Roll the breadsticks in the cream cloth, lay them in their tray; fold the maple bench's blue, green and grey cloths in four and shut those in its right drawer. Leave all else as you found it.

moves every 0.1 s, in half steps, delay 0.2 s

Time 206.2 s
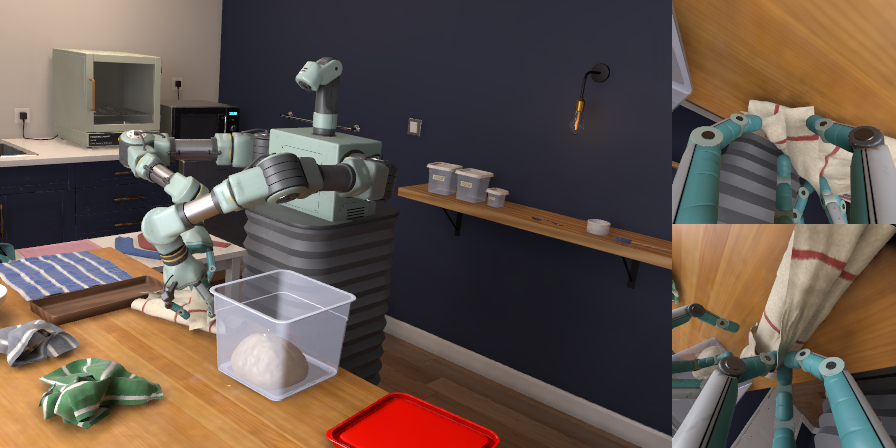C514 R426650650518587453545535582000t500491645i506504644m495504643e370579725 L435651622532589532411540478053t500535646i530483646m470483646e480565603

R504498501498472521500 L517442483494504509500t500499500i499501500m502501500
R502498501498472521500 L519448484493504508500t500495499i495503499m505503499
R502498501500470522500 L519456486493504508500t500502500i503498501m496498501
R502498501500468522500 L520464487494504509500t500502501i503498501
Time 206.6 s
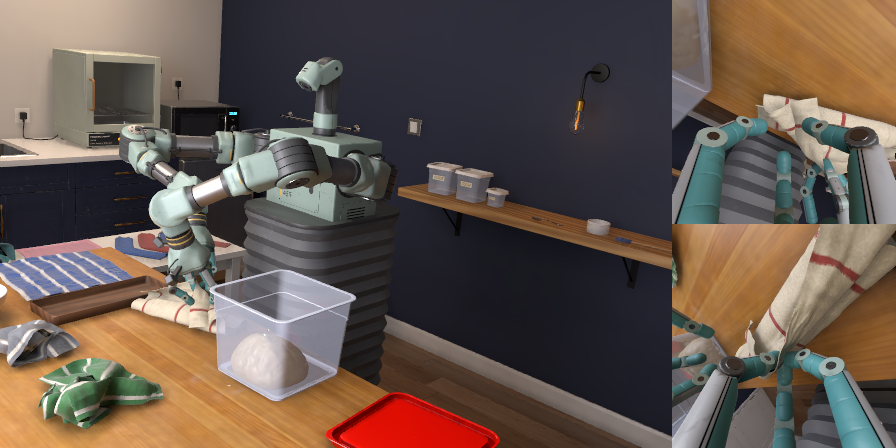C514 R427650650515587454528541587000t500491645i506503644m495504643e371575722 L437642619529591529409535478044t500532646i526485645m475486646e485556601

R504496501503466520500 L523470490494506509500
R504496501505462519500e516458472 L527474491494506509500
R504496501507460520500 L529476492494508510500
R504496501510458519500 L531476493494508510500
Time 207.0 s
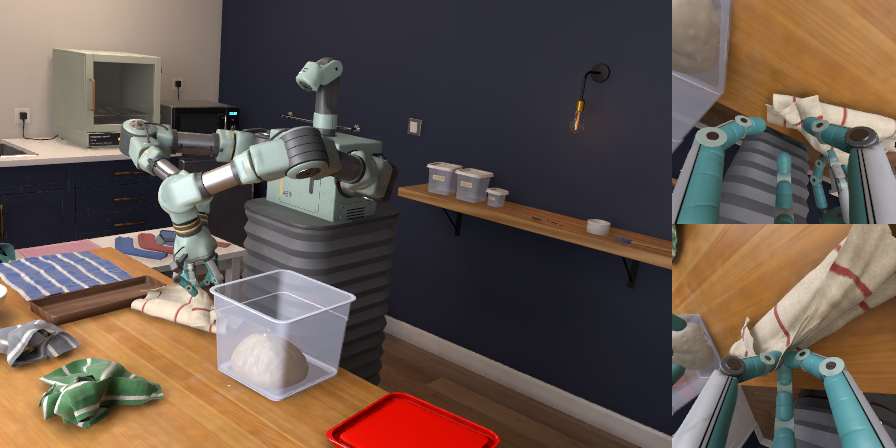C514 R427650650512589456507543590000t500491645i506503643m495504643e372570719 L440636617525594525407530479049t500533647i528484646m472484646e491551599

R504496501510456519500 L533478494494510510500
R504496501510454517500t500508496 L534478496494510510500
R504496501511454515500 L536480497494510510500
R504496501510454513500 L535482499494510509500
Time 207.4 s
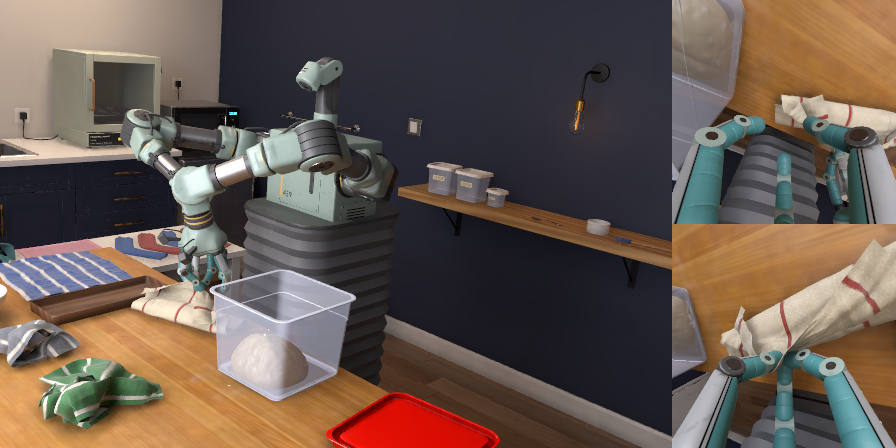C514 R427650650512592464481538591000t500491645i506504643m495504643e375562714 L445633616521596520404524483050t500533647i528483646m472484646e498547597

R504496501511456511500e521466474 L532482500494508509500
R503496503510458508500 L530484501494508509500
R503496503510462508500 L528486500497508507500
R503496503508468507500 L525488501498508506500
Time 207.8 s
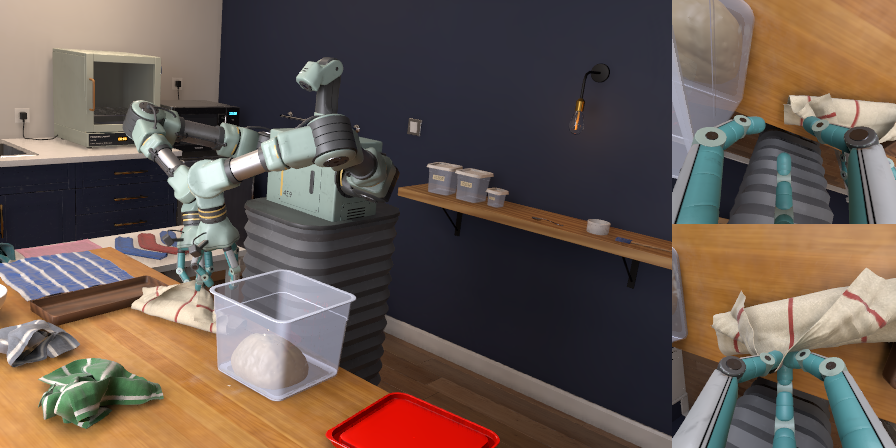C514 R427650650514595472457531585000t500491645i506504643m495504643e379557710 L450630615516597516403519487050t500533647i528483646m472484646e505544596

R504496501507474505500 L519490501498506506500
R503498503505478504500 L514490501496504505500
R503498503 L510492502
hold
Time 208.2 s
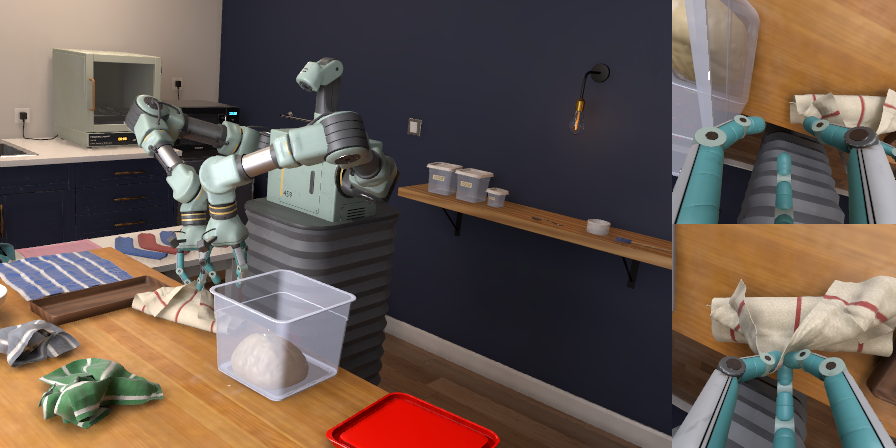C514 R428650650514597479441525577000t500491645i506504643m495504643e381554708 L453629615513598514402515491050t500533647i528483646m472484646e510543595

hold
hold
hold
hold
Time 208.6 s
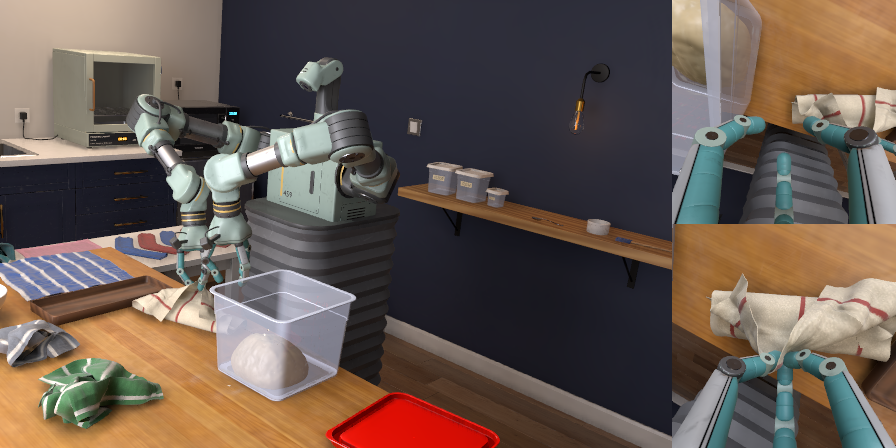C514 R428650650514597481438524574000t500491645i506504643m495504643e381554707 L454628614513598513401514491050t500533647i528483646m472484646e510542595

hold
R500498504
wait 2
L478508513508504501500t500497499i498502499m502501499
L451520521519506501500t500493498i493504498m507504498
L420534533531508504500t500498500i499501500m501501500
L405544538537508504500t500496499i495503499m505503499
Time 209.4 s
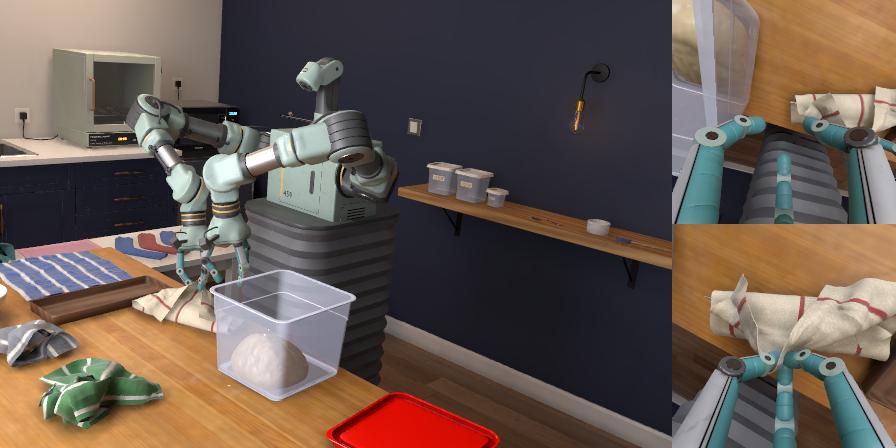C514 R428650650514597481438524574000t500491645i506504643m495504643e381554707 L451629616513598516401514493044t500530646i526485645m474485645e508544595

L409550539535508505500t500501501i501500501m499500501
L424554534531506504500t500496499i495503499m505503499
L453558527521504502500t500499500i499500500m501500500
L479564520513502499500t500501501i502499501m498499501
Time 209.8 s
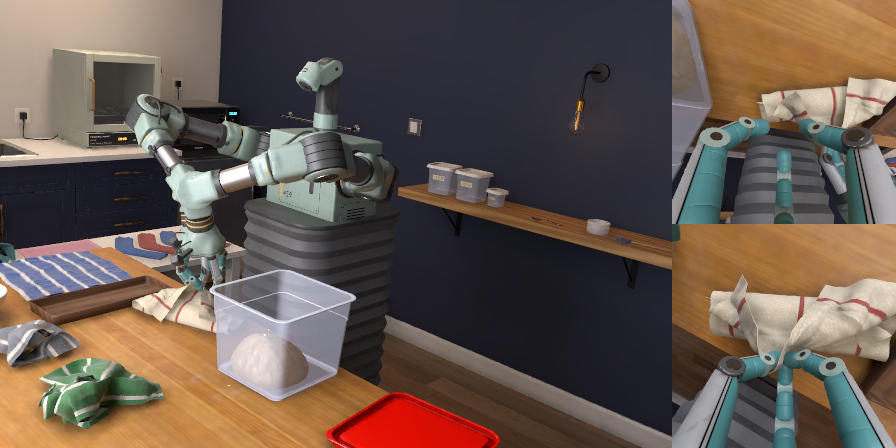C514 R427650650514597481438524574000t500491645i506504643m495504643e381554707 L437637621512593534401513500039t500528646i524487646m477487645e496556595

L499570514
L507572514503500497500
R501498503 L508564512
L507550509
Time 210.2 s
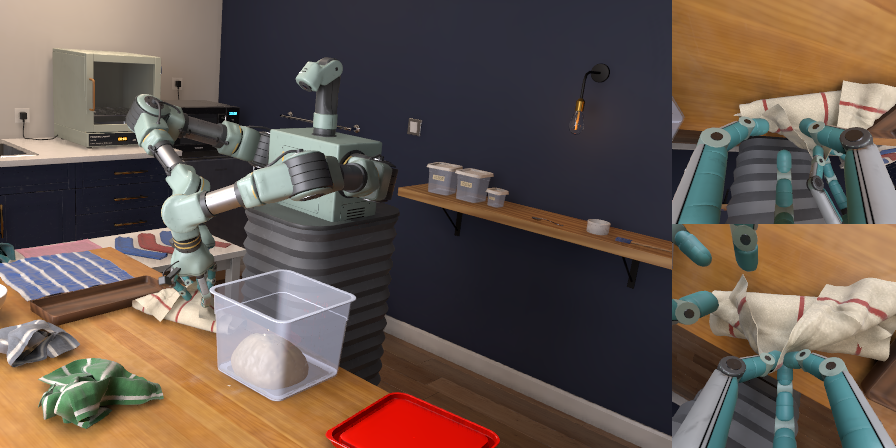C514 R428650650514597481438524574000t500491645i506504643m495504643e381554707 L434648624513591539401513502041t500529647i525486646m475486646e491566596

L506528507500500500500
hold
L503502503
Lt500495500i497502500m503502500
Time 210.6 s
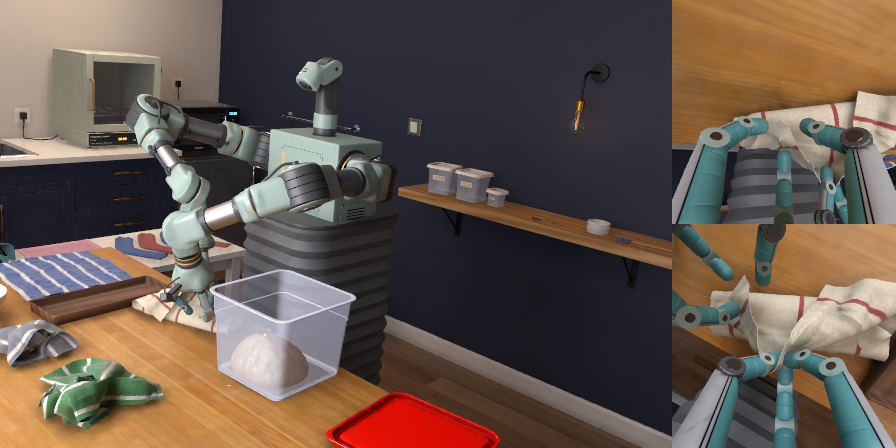C514 R427650650514597481438524574000t500491645i506504643m495504643e381554708 L435655625514591540401514502042t500529647i525486646m475486646e490570595

Lt500494500i496502500m504502500
Lt500494500i496502500m504502500
Lt500494500i496502500m504502500
Lt500494500i496502500m504502500
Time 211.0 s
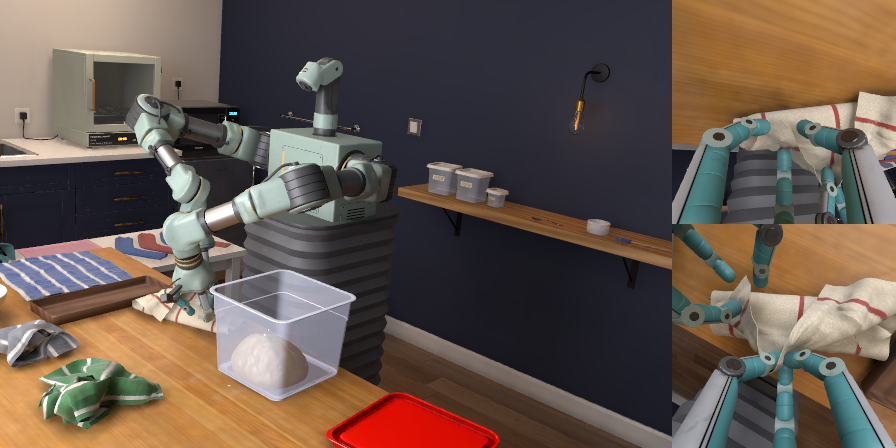C514 R427650651514597481438524574000t500491645i506504643m495504643e381554708 L435655625514591540401514502033t500523647i522488646m478488646e490570595

Lt500494500i496502500m504502500
Lt500494500i496502500m504502500
Lt500494500i496502500m504502500
Lt500494500i496502500m504502500
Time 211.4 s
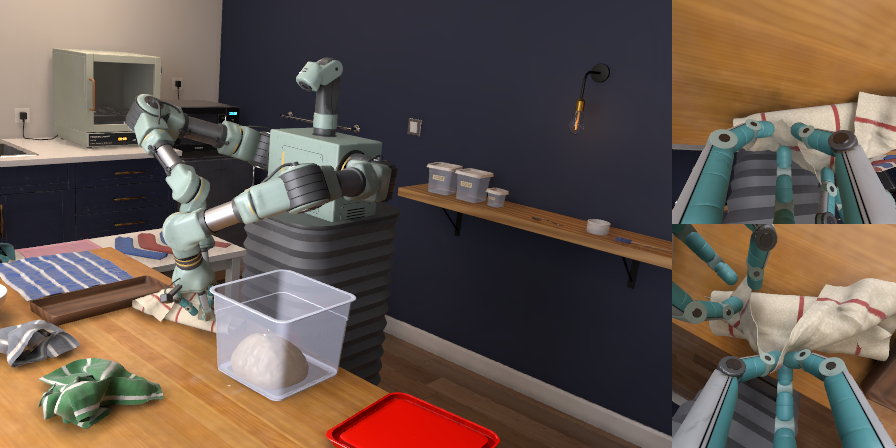C514 R427650651514597481438524574000t500491645i506504643m495504643e381554708 L435655625514591540401514502022t500516647i518490647m483490646e490570595

Lt500494500i496502500m504502500
Lt500494499i496503500m504502500
Lt500494499i496503500m504503500
Lt500495500i496503500m504503500
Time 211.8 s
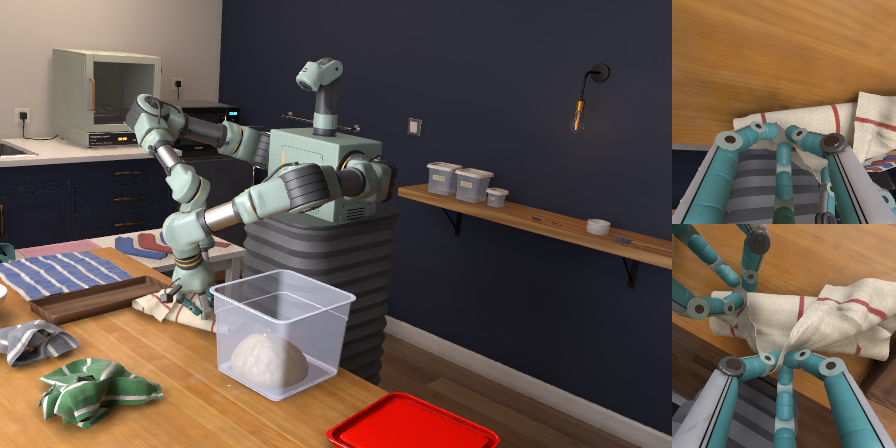C514 R427650651514597481438524574000t500491645i506504643m495504643e381554708 L435655625514591540401514502010t500508647i513492647m487492647e490570595

Lt500496500i495502500m504503500
Lt500495500i495502500m505503500
Li495503500m505503500
Li494504499m506503499
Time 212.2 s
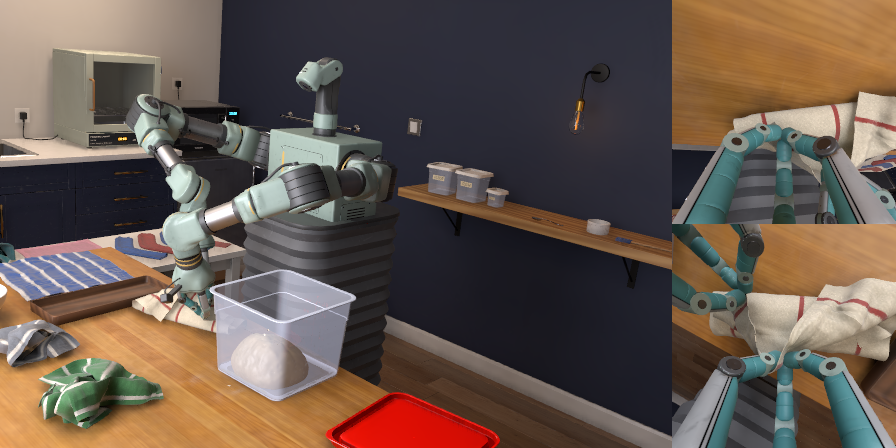C514 R427650651514597481438524574000t500491645i506504643m495504643e381554708 L435655625514591540401514502001t500504647i509494648m490495648e490570595

Li493505499m507504499
Li492505498m508505498
Lt500500498i496503497m504503497
Li496503497m504503497
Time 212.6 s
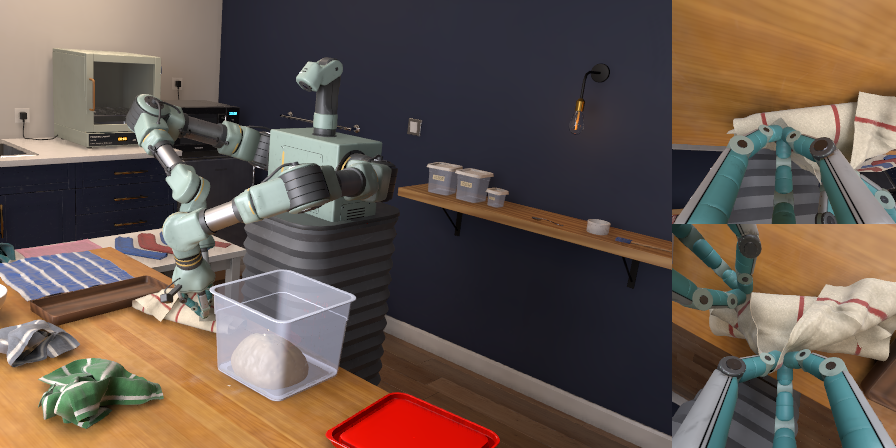C514 R427650651514597481438524574000t500491645i506504643m495504643e381554708 L435655625514591540401514502000t500505649i508495650m492495650e490570595

hold
Lt500496498i494503497m506503497
Lt500495497i493503496m507503496
hold
Li493504496m507504496
Lt500494498i492504496m508504496
L502496501t500495498
L501480496502506501500t500497498i495502497m505502497
L503462488504510501500t500500498i498501498m503501498
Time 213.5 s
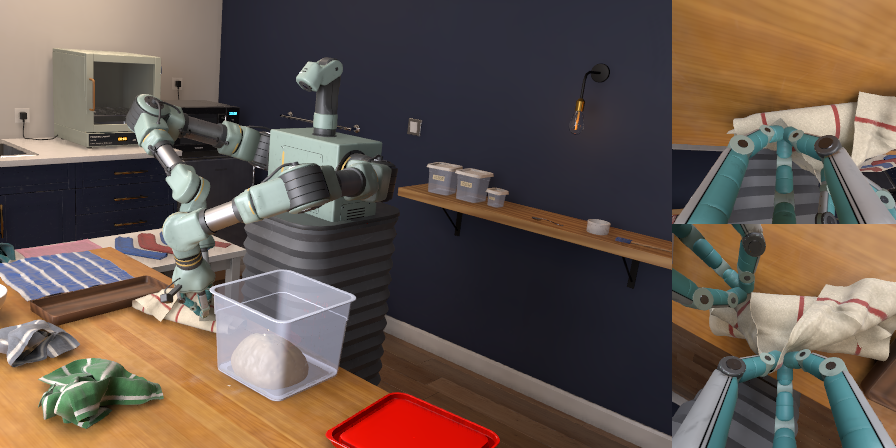C514 R427650651514597481438524574000t500491645i506504643m495504643e381554708 L435655625514591540401514502000t500506648i507496648m493496648e490570595

L501448481507516505500t500509499i506495499m494495499
L501446477509520506500t500503499i501498499m499498499
L499460476510524508500t500509500i507495499m492495499
L498476478513528510500t500503500i503498500m496498500
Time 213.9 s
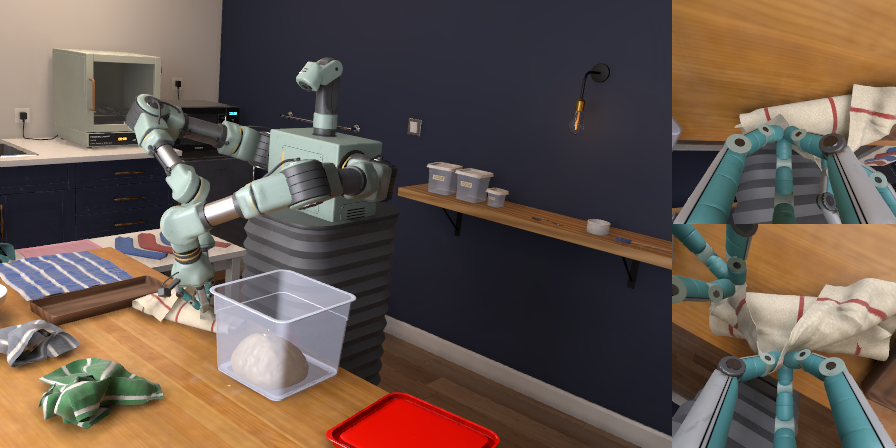C514 R427650651514597481438524574000t500491645i506504643m495504643e381554708 L435649622515590541401512509007t500512646i510494647m491494647e491567595

L497490480516532513500t500510500i509495500m491495500
L497496481519536516500t500503500i504499500m497499500
L497500481520538519500t500509500i509496500m492496500
L498500482522538521500t500503500i503498500m497499500
